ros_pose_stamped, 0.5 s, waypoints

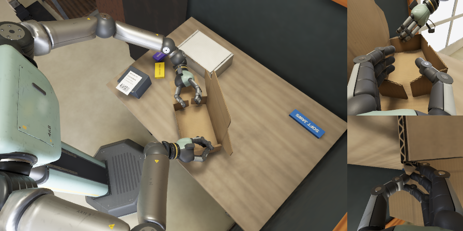R 592 -163 92, 82 -4 -57, 5 100 1, 0, tips 0 0 141, 23 19 147, 0 17 147, -23 -4 141. L 585 62 96, -4 -100 -7, -97 6 -25, 41, tips 0 30 146, 23 -28 147, 0 -29 147, -23 -29 147. Base. Camera 496 -374 967, 0 41 -91, 96 -25 -11
right_pose: {position: {x: 0.5919, y: -0.1626, z: 0.0923}, orientation: {x: 0.024, y: 0.885, z: -0.008, w: 0.465}}
right_gripper: {position: 0.0000}
right_thumb: {thumb_x: 0.0000, thumb_y: 0.0000, thumb_z: 0.1407}
right_index: {index_x: 0.0230, index_y: 0.0188, index_z: 0.1471}
right_middle: {middle_x: 0.0000, middle_y: 0.0169, middle_z: 0.1466}
right_ring: {ring_x: -0.0230, ring_y: -0.0044, ring_z: 0.1409}
left_pose: {position: {x: 0.5850, y: 0.0621, z: 0.0959}, orientation: {x: 0.438, y: -0.588, z: 0.528, w: 0.429}}
left_gripper: {position: 0.0412}
left_thumb: {thumb_x: 0.0000, thumb_y: 0.0302, thumb_z: 0.1455}
left_index: {index_x: 0.0230, index_y: -0.0285, index_z: 0.1467}
left_middle: {middle_x: 0.0000, middle_y: -0.0287, middle_z: 0.1467}
left_ring: {ring_x: -0.0230, ring_y: -0.0291, ring_z: 0.1474}
base: {forward: 0.0000, left: 0.0000, turn_left: 0.000}

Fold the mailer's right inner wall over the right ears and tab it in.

right_pose: {position: {x: 0.5930, y: -0.1629, z: 0.0906}, orientation: {x: 0.023, y: 0.886, z: -0.009, w: 0.464}}
right_gripper: {position: 0.0362}
right_thumb: {thumb_x: 0.0000, thumb_y: -0.0235, thumb_z: 0.1448}
right_index: {index_x: 0.0230, index_y: 0.0282, index_z: 0.1472}
right_middle: {middle_x: 0.0000, middle_y: 0.0296, middle_z: 0.1460}
right_ring: {ring_x: -0.0230, ring_y: 0.0193, ring_z: 0.1463}
left_pose: {position: {x: 0.5831, y: 0.0629, z: 0.0861}, orientation: {x: 0.444, y: -0.582, z: 0.525, w: 0.434}}
left_gripper: {position: 0.0434}
left_thumb: {thumb_x: 0.0000, thumb_y: 0.0323, thumb_z: 0.1459}
left_index: {index_x: 0.0230, index_y: -0.0281, index_z: 0.1468}
left_middle: {middle_x: 0.0000, middle_y: -0.0289, middle_z: 0.1467}
left_ring: {ring_x: -0.0230, ring_y: -0.0271, ring_z: 0.1464}
base: {forward: -0.0001, left: -0.0001, turn_left: 0.000}
